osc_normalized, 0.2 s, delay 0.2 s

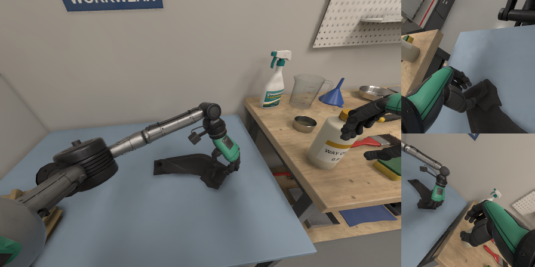R 411 -213 1112, 21 15 -97, 79 55 26, 30, tips 15 24 124, 21 69 125, 4 69 125, -13 70 122, -28 72 109. L 496 47 863, 6 20 -98, 31 93 21, 32, tips 15 -23 125, 21 -70 126, 4 -70 126, -13 -71 122, -27 -73 109. Base. Head 14 33. Camera 137 21 1316, 75 20 -63, 24 -97 -3

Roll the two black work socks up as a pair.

[0.000, 0.000, 0.000, 0.000, 0.000, 0.000, 0.37, 0.000, 0.000, 0.000, 0.000, 0.000, 0.000, 0.000, 0.000, 0.000, 0.000, 0.000, 0.000, 0.000, 0.000, 0.000, 0.002, -0.004, -0.096, -0.069, 0.027, -0.005, 0.51, -0.005, -0.002, -0.001, 0.000, 0.011, -0.001, 0.000, 0.013, -0.001, 0.000, 0.000, 0.000, 0.000, 0.000, 0.000, 0.000, 0.000, 0.000, 0.000, 0.000]
